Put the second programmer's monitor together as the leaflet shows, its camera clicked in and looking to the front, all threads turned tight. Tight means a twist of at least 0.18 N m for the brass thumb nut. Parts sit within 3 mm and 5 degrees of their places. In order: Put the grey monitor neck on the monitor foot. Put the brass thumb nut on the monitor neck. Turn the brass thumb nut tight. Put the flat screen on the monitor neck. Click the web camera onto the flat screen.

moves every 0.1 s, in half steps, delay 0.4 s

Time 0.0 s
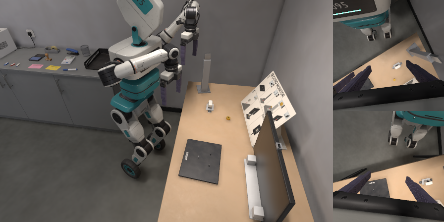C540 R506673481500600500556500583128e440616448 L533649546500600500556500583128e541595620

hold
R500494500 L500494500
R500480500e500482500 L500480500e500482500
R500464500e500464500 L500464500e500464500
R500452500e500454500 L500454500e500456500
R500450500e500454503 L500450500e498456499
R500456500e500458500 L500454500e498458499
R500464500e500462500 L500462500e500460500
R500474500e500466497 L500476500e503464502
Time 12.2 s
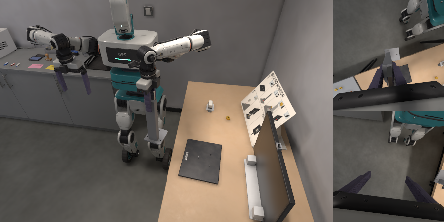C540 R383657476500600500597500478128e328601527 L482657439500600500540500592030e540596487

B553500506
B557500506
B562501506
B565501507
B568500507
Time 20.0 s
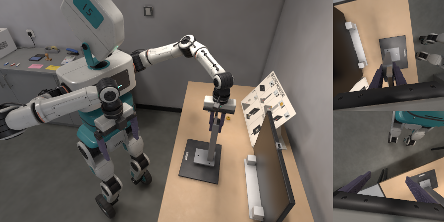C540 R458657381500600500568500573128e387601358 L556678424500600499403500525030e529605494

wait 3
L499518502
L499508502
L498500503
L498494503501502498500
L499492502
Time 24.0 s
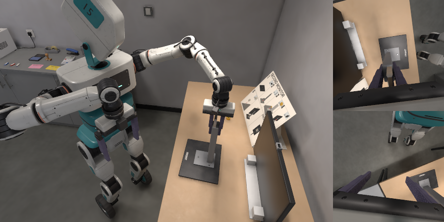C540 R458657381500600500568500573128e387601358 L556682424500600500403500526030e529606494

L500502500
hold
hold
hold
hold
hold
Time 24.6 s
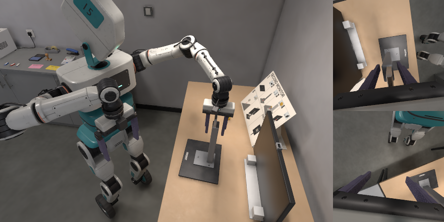C540 R458657381500600500568500573128e387601358 L556682424500600500403500526062e529606494

L500502500
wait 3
L500472500
L502444501
L502426501
L502420501
L501414498e480470487
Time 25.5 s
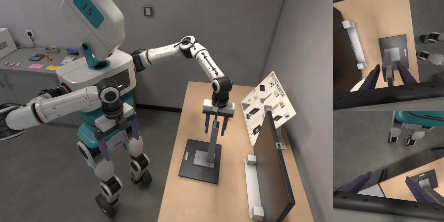C540 R458657381500600500568500573128e387601358 L556682424500600500403500526062e529606494

L500418500e477470485
L500428503e481478485
L504444508502500501500e487486487
L513470523506500499500
L522498540507502498488
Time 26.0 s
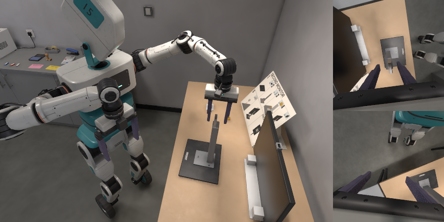C540 R458657381500600500568500573128e387601358 L556661424500600500403500526062e526599493

L533526563511502496500
L541546582515502494500
L546560591516504495500e521510549
L548566592518504496500e522522550
L548568595518502493500e528534552
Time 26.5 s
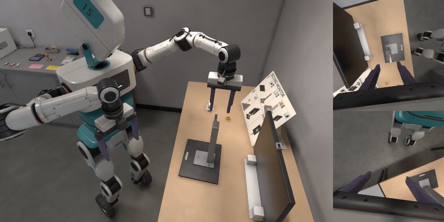C540 R458657381500600500568500573128e387601358 L560652430501600503404500527062e523596492

L548570595518502493500
L548570595518504493500e522540547
L548570595519504495500e520544543
L548570595519504495500e518548542
L548568595518504493500e517548541
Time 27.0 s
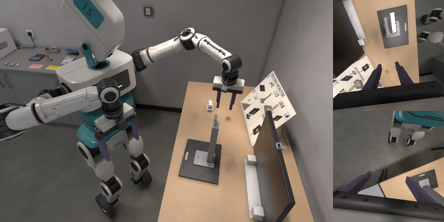C540 R458657381500600500568500573128e387601358 L572669456507598519404501529050e530601507

L548568595518502493500e512550540
L548570595518502493500e510548533
L548572592518504493500e508548529
L545574590516504495500e507544520
L541580579515502497500e505552514
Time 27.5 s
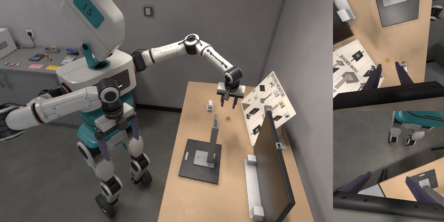C540 R458657381500600500568500573128e387601358 L586688482513593535406501533050e535613519

L533586565514502495500e504556508
L521584541508502496500e505544494
L511576518e503536490
L504556505e503528487
L500538500
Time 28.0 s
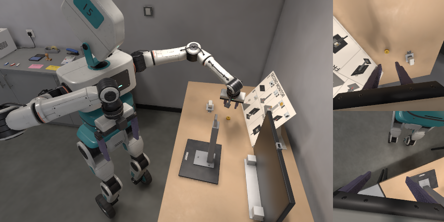C540 R458657381500600500568500573128e387601358 L598709506518586549406499535050e537627525

L501520498
L500508500
hold
hold
L501500498
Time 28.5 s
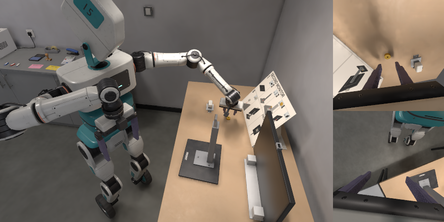C540 R458657381500600500568500573128e387601358 L600725510519584551407500536050e538636523

hold
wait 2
L499524502
L499546502
L500548500
L501536498501500498500
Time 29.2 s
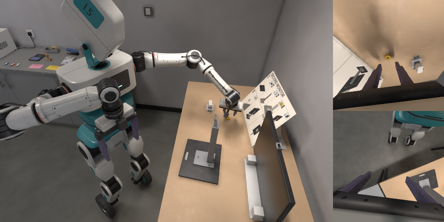C540 R458657381500600500568500573128e387601358 L600726510519584550407500536050e538637523

L498520499
hold
hold
L502500501500500500460
L500500500500500500460
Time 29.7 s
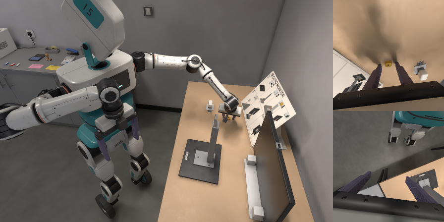C540 R458657381500600500568500573128e387601358 L600736510519584551407500535050e538642519

L500500500500500500460
hold
L500500500500500500469
hold
hold
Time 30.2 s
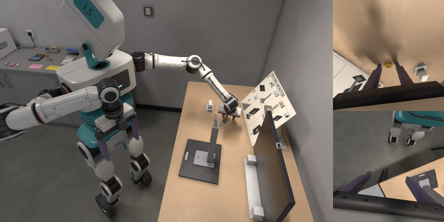C540 R458657381500600500568500573128e387601358 L600736510520584551407500536041e538643519

hold
R480500503
R458498506
R436498509
R424498510
R426498509
R434498507
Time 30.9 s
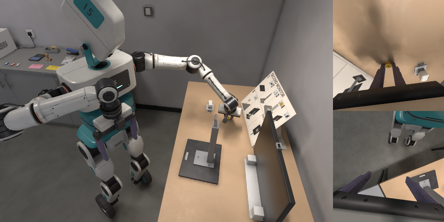C540 R455657381500600500568500573128e386601358 L600736510519584551407500536025e538643519

R451498508e458506503
R469498504e472500504
R486500502
hold
hold
